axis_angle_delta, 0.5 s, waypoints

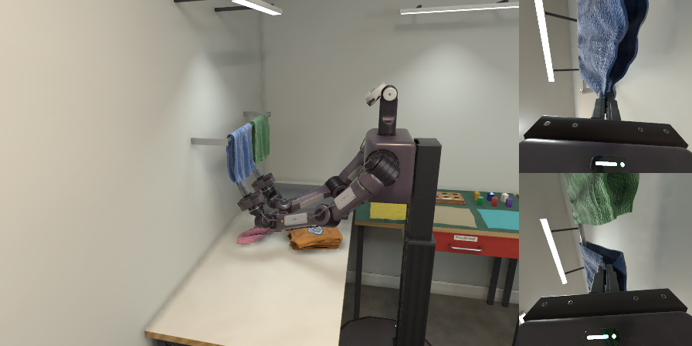R 675 -105 1165, 50 0 87, 87 0 -50, 3. L 678 116 1154, 50 0 86, 86 0 -50, 3. Base. Camera 160 1634 1713, 26 -92 -31, -97 -26 -4

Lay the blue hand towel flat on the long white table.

right position: -7.1 -0.4 13.1; rotation: 0.00 1.00 0.00 29.6; gripper: 0.0
left position: -7.5 0.3 14.4; rotation: 0.00 1.00 0.01 29.5; gripper: 0.0
base: 0.0 0.0 0.0
